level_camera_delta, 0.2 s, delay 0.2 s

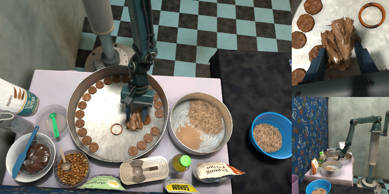R -23 741 219, -7 84 -53, -99 0 14, 47. Camera 1262, 2 93 38, 100 -2 0

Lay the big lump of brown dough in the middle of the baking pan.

R475501512496500501496
